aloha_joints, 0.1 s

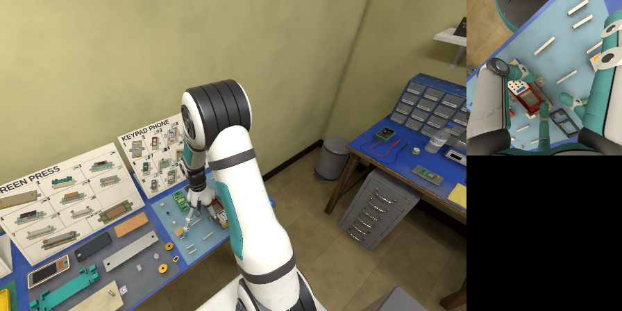R joints 9 34 116 -4 38 -8, 478 -78 55, -16 -2 -99, 99 4 -16, 55, tips 0 -36 137, 112 -36 129, 21 29 137, -21 28 136, -110 -35 132. Torso joints 740. Base. Camera 8 136 850, 58 -43 -69, -60 -80 0
[0.160, 0.594, 2.033, -0.069, 0.669, -0.141, 0.35, 0.000, -0.036, 0.137, 0.112, -0.036, 0.129, 0.021, 0.029, 0.137, -0.021, 0.028, 0.136, -0.110, -0.035, 0.132, 0.740, 0.000, 0.000, 0.000]

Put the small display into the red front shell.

[0.021, 0.666, 1.915, -0.037, 0.794, -0.057, 0.34, 0.000, -0.035, 0.137, 0.112, -0.036, 0.129, 0.020, 0.029, 0.137, -0.021, 0.028, 0.136, -0.114, -0.037, 0.128, 0.740, 0.000, 0.000, 0.000]
